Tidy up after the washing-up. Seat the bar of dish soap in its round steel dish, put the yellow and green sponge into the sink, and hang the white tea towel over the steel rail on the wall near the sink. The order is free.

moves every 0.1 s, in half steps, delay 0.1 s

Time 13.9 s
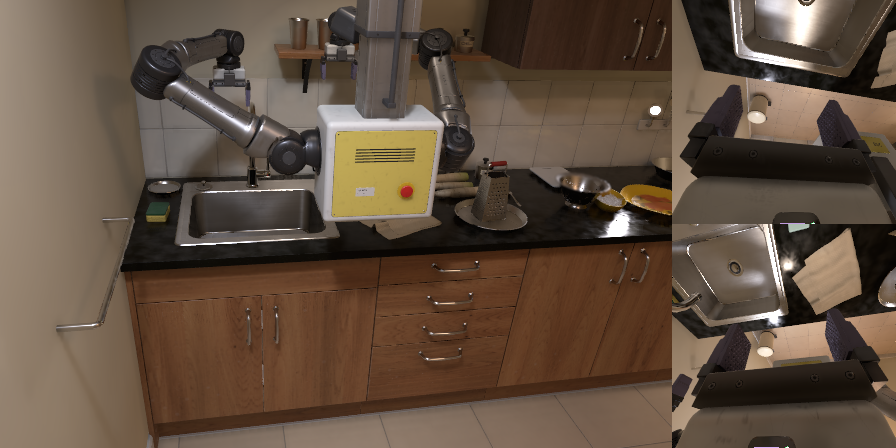C527 R510594721500600500598500518094e585562691 L427605663500600500598500518094e396567587

hold
B500500494
B500499479
B500498462
B500498454
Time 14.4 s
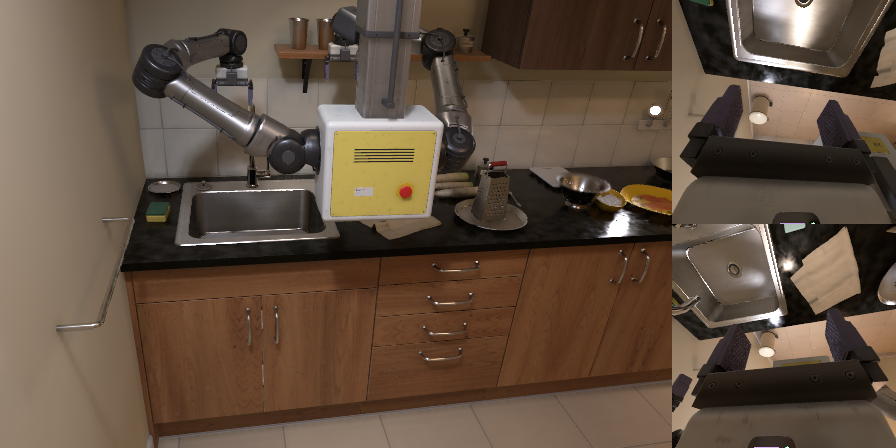C527 R521594723500600500599500511094e591562688 L434605671500600500599500511094e396567596

B500499460
B500499476
hold
hold
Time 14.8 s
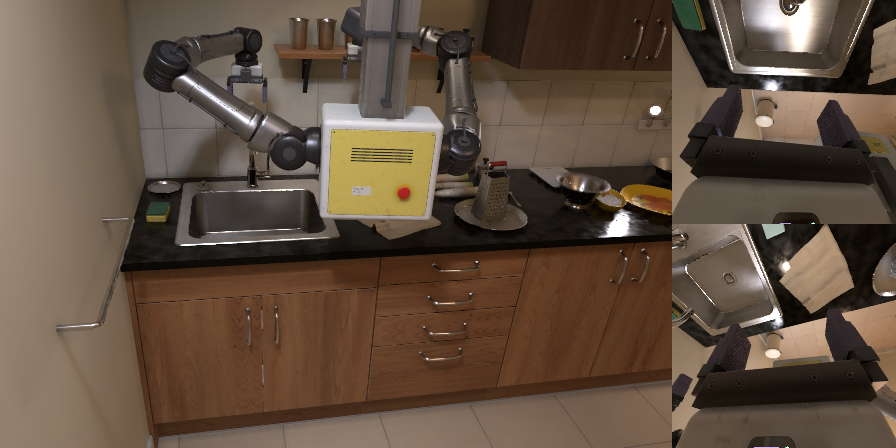C527 R529594723500600500600500504094e599562683 L439605677500600500600500504094e398567607

hold
hold
hold
L500504500500502500491
L500530496500510498500
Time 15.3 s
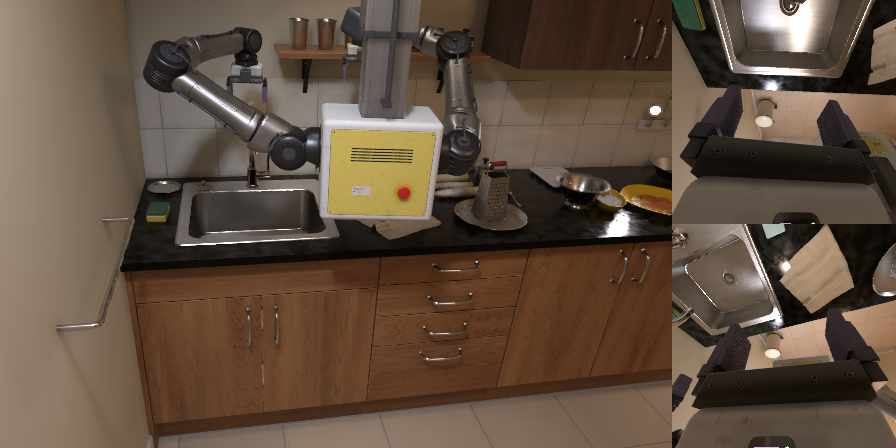C527 R529594723500600500600500505094e599562683 L439606677500600500600500504094e397567607

L499560490500518496500
L497586484502526496500
L497600482502530496500
L499606482502532494500
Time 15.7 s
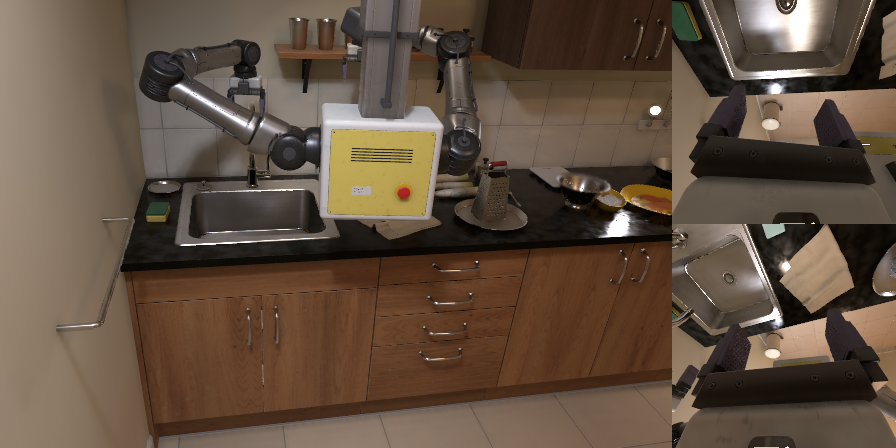C527 R529594723500600500600500505094e599562683 L438623674503600501599497486085e391580606

L499608482502534494500
L497608482502534494500
L497608482502534496500
Re500500500 L499608482504534496500e486678493
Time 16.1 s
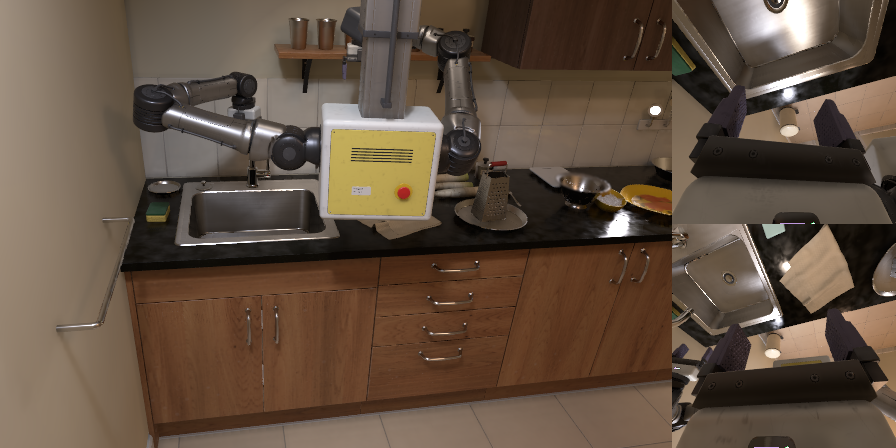C527 R529594723500600500600500505094e599562683 L438646670507600501592494462085e384605605

L499610482504532494500e503692484
L501610482504532494500
L501608482504534496500
L507608488504534496500
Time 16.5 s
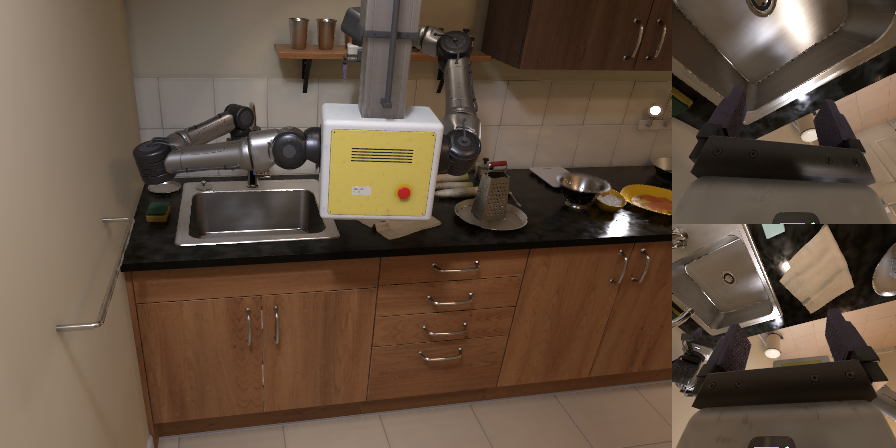C527 R529594723500600500600500505094e599562683 L438670666512599502579492439085e387640599

L518606499506536494500
L537598514509538493500e516548507
L554586526509536493500e526568530
L569566543509532491500e541590551
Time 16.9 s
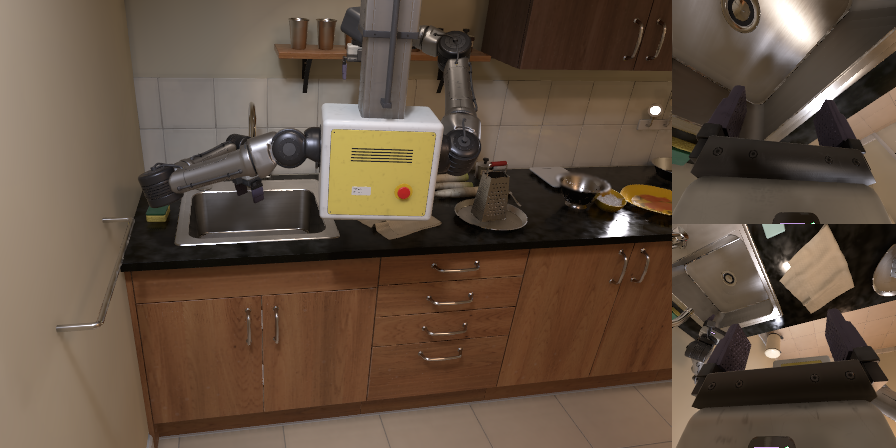C527 R529594723500600500600500505094e599562683 L445692668518598503559492420085e391653600

L581546553507528490500e552598566
L588526562507524492500
L590508566507518492500
L590496568507514492500
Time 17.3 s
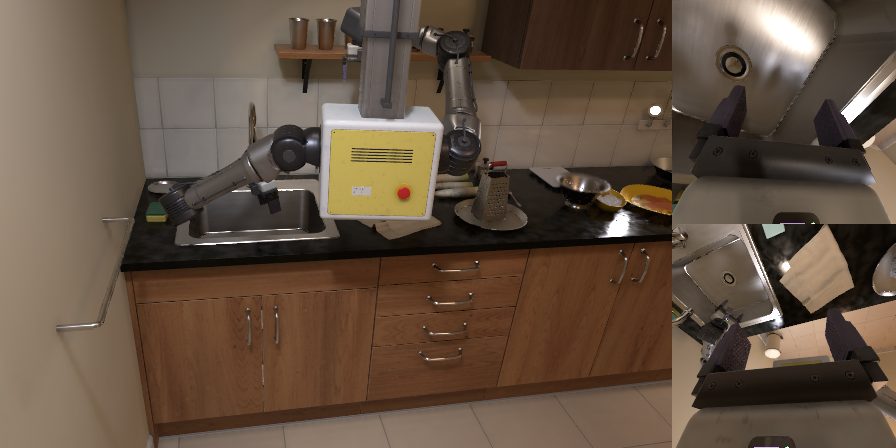C527 R529594723500600500600500505094e599562683 L464698681525597504543493410085e403672616

L588492568507512492500
L588490568505512492500
L590490568505512492500
L590488568506512494500e577526581
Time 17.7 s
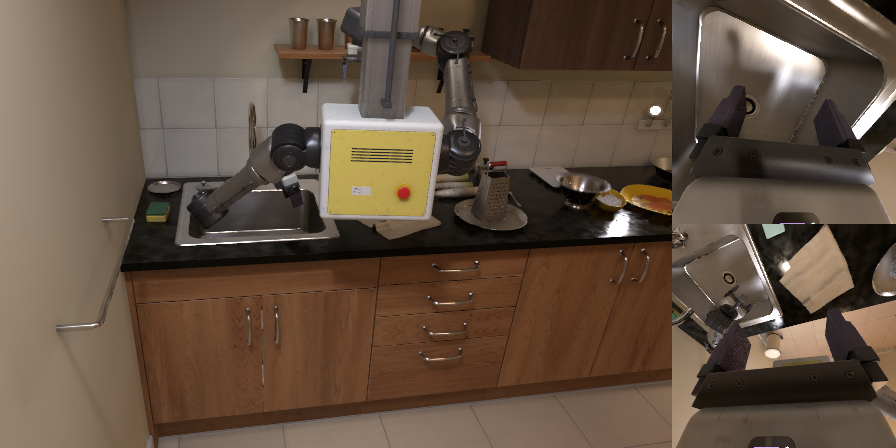C527 R529594723500600500600500505094e599562683 L481697694530595505535494407085e419681636

L588488568506512494500e579518577
L588490566507512492500
L588490566507512492500
L588490568507512492500
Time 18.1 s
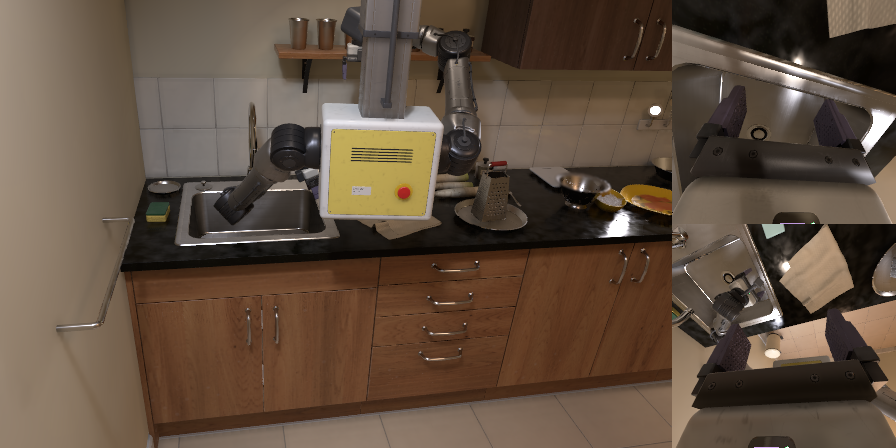C527 R529594723500600500600500505094e599561683 L503694710535593506525497403085e436683652

L586490570507512492500
L579492573506510494500
L569498581506508494500
L540508589504504494500
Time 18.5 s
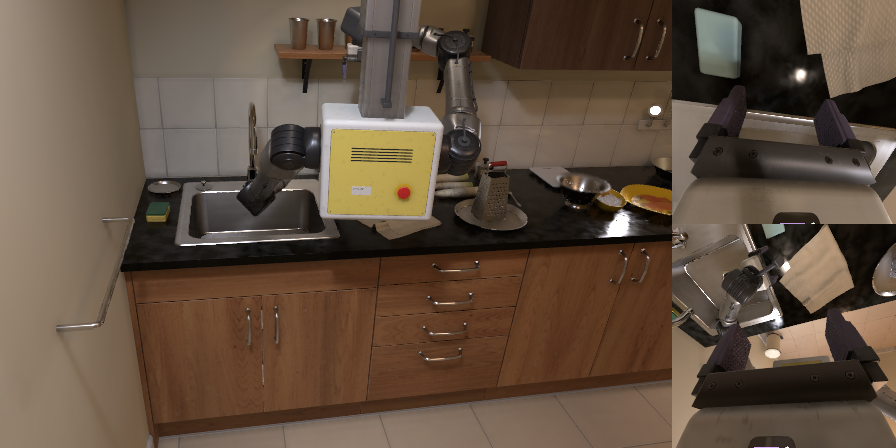C527 R529594723500600500600500505094e599561683 L520692726540591507517500401085e452680666

L512518593502500496500
L491520578500496498500
L484516557
L486510529
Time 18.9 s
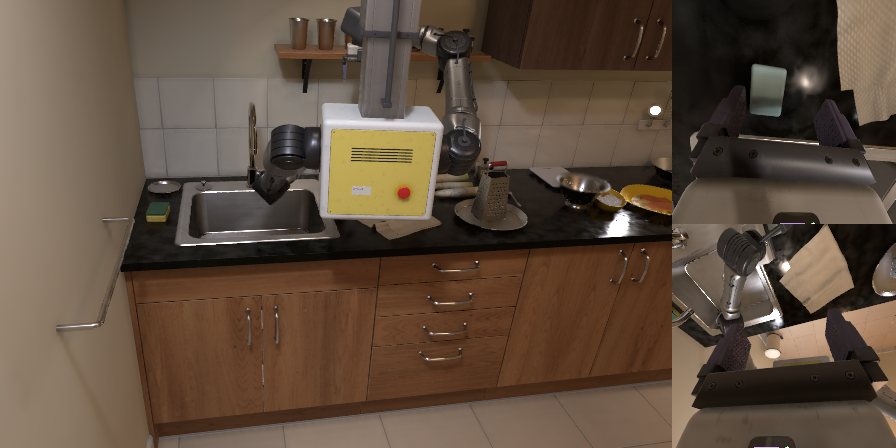C527 R529594723500600500600500505094e599561683 L521696742541591507517500401085e459674673

hold
hold
hold
L506514502
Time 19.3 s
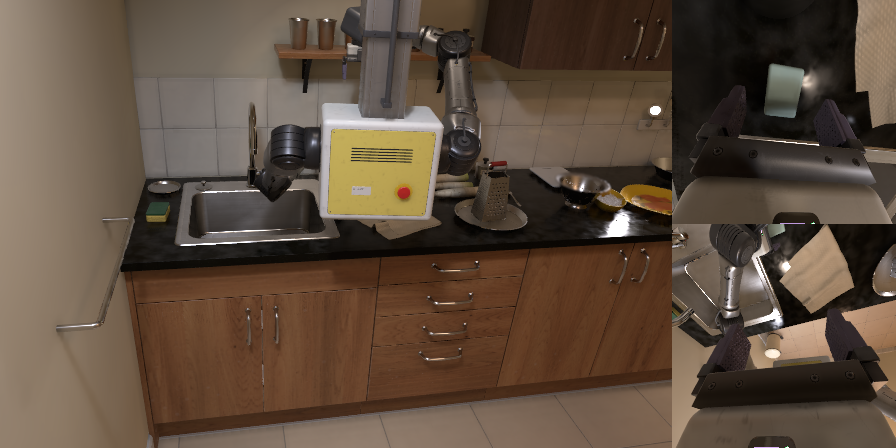C527 R529594723500600500600500505094e599562683 L520696744542591507517500402085e459674673

L514528505
L518536505
L518536505
L514534505
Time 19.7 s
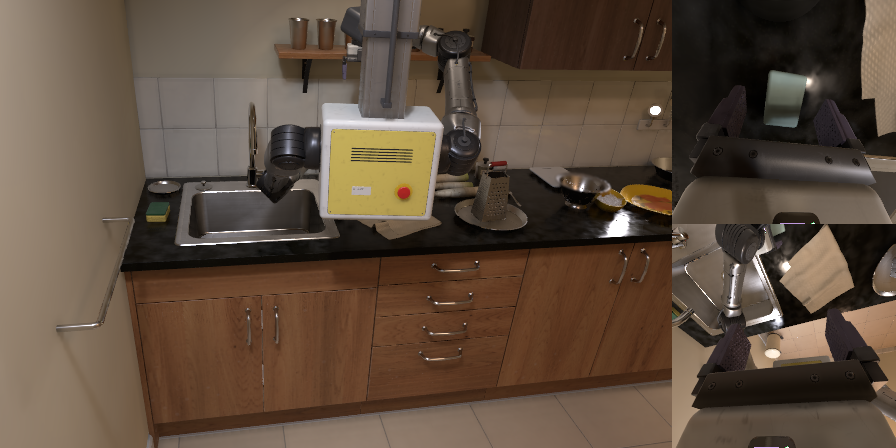C527 R529594723500600500600500505094e599562683 L524703745542591507517500402085e462675673

L514528503
L508516503
hold
hold
